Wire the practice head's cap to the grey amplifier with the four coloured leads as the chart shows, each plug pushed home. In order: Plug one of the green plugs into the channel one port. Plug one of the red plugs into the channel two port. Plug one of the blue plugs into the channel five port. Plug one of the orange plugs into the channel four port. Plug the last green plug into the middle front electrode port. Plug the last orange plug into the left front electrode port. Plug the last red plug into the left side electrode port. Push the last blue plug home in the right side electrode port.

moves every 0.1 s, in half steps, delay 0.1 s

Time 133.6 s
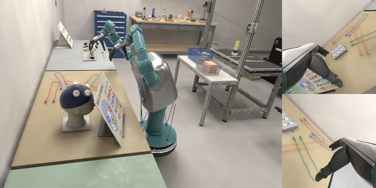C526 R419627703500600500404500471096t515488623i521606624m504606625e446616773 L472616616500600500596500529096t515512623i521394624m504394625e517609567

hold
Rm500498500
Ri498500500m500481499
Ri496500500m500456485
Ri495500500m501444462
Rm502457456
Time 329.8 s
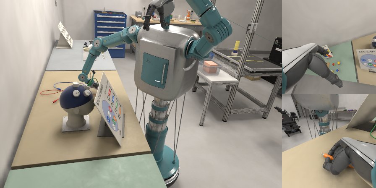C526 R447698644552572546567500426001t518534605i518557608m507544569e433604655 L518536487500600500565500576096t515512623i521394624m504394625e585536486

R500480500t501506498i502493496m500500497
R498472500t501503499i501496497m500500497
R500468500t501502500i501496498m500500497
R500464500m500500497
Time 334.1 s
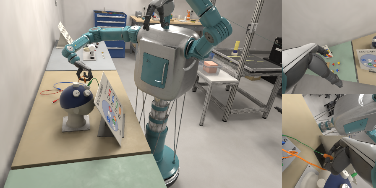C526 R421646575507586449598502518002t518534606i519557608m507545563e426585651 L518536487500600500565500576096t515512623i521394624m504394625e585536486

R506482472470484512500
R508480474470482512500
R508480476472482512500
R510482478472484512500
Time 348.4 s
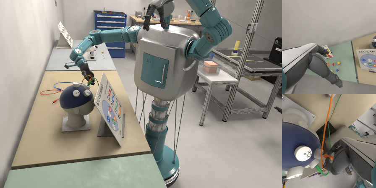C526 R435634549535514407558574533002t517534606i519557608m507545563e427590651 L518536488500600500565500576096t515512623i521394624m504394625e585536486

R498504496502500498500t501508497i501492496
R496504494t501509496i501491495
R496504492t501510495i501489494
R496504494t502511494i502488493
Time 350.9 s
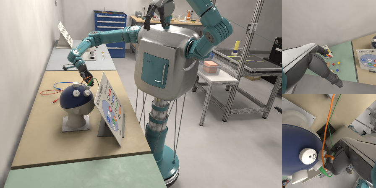C526 R434636546535518408560571537000t515536605i518557609m507545563e426591647 L519535488500600500565500576096t515512623i521394624m504394625e585536486

hold
hold
hold
hold
R500498500
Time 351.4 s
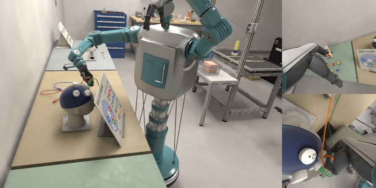C526 R434636546533519408560571536000t516536605i518557609m507545563e426591647 L518535488500600500565500576096t515512623i521394624m504394625e585536486

R502496504
R502496504500500500500
hold
hold
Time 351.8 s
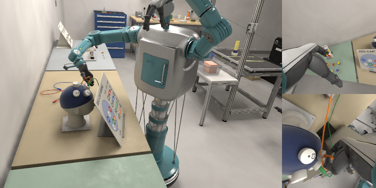C526 R434636547533519408560571536000t517536606i518557609m507545563e426591648 L518536487500600500565500576096t515512623i521394624m504394625e585536486

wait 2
R500500502t502514492i503485490
R496500506t501505497i501496495m500499504
R478504530502500500500t500496499i499508498m500499508
R458504558t500490501i498512499m500500508
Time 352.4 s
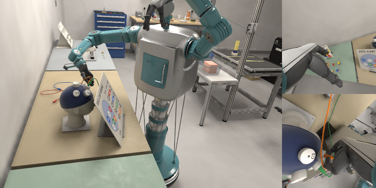C526 R434636547534518408560571536001t517535606i519557608m507544565e426590649 L518536487500600500565500576096t515512623i521394624m504394625e585536486

R460492578t500489502i499513500m500500503
R478480574i499507501m500500502
R492484546t500497500m500499504
hold
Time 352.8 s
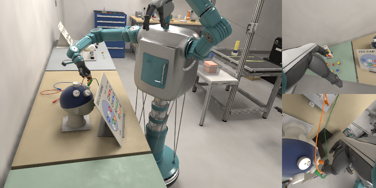C526 R427634562533519408560571536017t517525607i517570608m507544571e429586659 L518536488500600500566500576096t515512623i521394624m504394625e584536486

hold
hold
hold
hold
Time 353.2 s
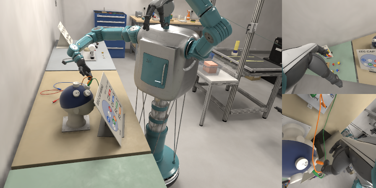C526 R427633563533519408560571537016t517525607i517569608m507543575e429586659 L518536487500600500565500576096t515512623i521394624m504394625e585536486

R502496504
R500494510500502498500
R490494506502510492500
R480496500506518488500
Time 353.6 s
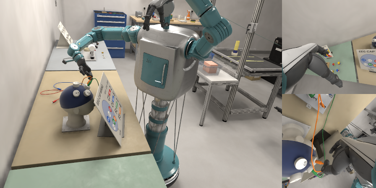C526 R427633564532519407562570536016t517525607i517569608m507543575e429585660 L518536487500600500565500576096t515512623i521394624m504394625e585536486

R476496494506524484500
R472498492506528482500
R472500490508528480500
R472500490508528480500
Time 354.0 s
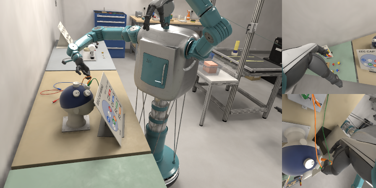C526 R420632562515521403577558525016t517525607i517569608m507543575e429585661 L518536488500600500565500576096t515512623i521394624m504394625e585536486

R472502490506528478500
R472502490506528478500
R472502490506526478500
R472502490506526478500
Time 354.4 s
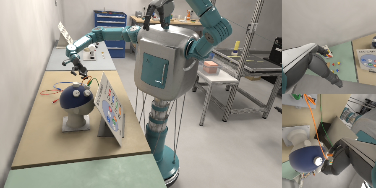C526 R414632560501524403588545512016t517525607i517569608m507543575e429586660 L518536487500600500565500576096t515512623i521394624m504394625e585536486

R474504490506526478500
R474504490506526476500
R474506492506526476500
R474506492506526476500
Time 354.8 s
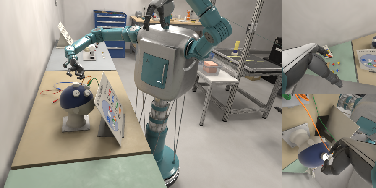C526 R407634558485530406596527493016t517525607i517569608m507543575e429588659 L518536487500600500565500576096t515512623i521394624m504394625e585536486

R476506494506526474500
R476506494506526474500
R476506494506524474500
R476506494504524474500
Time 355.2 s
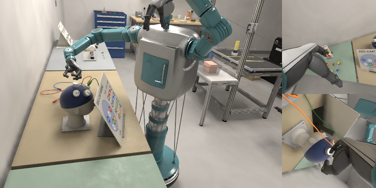C526 R402635557475537410597511478016t517525607i517569608m507543575e429588658 L518536487500600500565500576096t515512623i521394624m504394625e585536486

R476508496504524474500
R476508496504524474500
R478508498504524474500
R478508498504524472500e498496496
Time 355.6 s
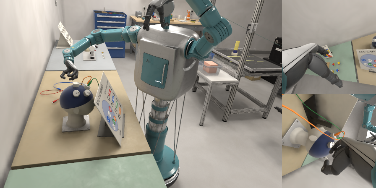C526 R396637557467546418591490459016t517525607i517569608m507543575e429590657 L518536487500600500565500576096t515512623i521394624m504394625e585536486

R478510498504524472500
R478508498504524472500
R480510500504524472500
R482510500502524472500
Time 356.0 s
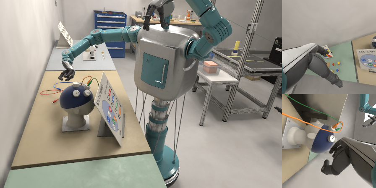C526 R391639557465555424580475445016t517525607i517569608m507543575e428590656 L518536487500600500565500576096t515512623i521394624m504394625e585536486

R482512502502524472500
R480512502502524472500
R480512502502524472500
R482512502500522472500
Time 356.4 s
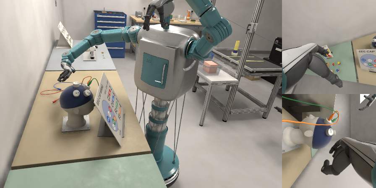C526 R387642557464563431562461432016t517525607i517569608m507543575e428591656 L518536487500600500565500576096t515512623i521394624m504394625e585536486

R482512502500522474500
R482514502500524474500
R484514504500524472500
R484514506500524472500
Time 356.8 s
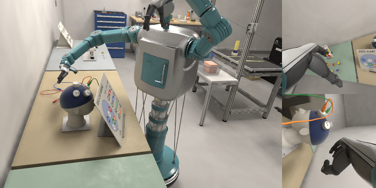C526 R383646558467571438536449422016t517525607i517569608m507543575e429592655 L518536487500600500565500576096t515512623i521394624m504394625e585536486

R484514506500524472500
R484514506498524472500
R484514506498524472500
R484516508498524472500
